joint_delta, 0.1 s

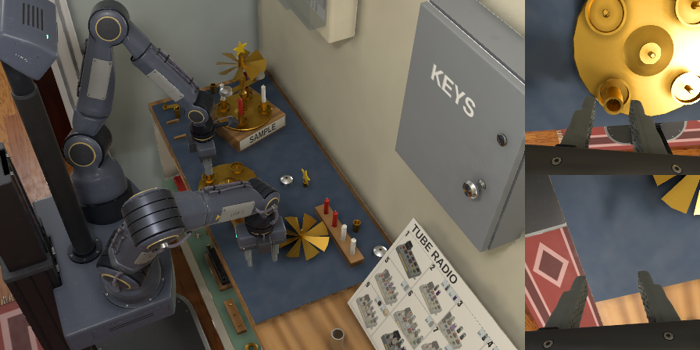R joints 43 13 46 119 -35 58 -57, 361 -260 136, 0 0 -100, 98 -17 0, 51. L joints -22 26 -9 123 -25 40 24, 363 144 77, 0 1 -100, -17 -98 -1, 34. Torso joints 498. Base. Camera 34 -1103 1386, 26 64 -73, 92 -40 -3

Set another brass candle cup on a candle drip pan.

L510478497499504518487500
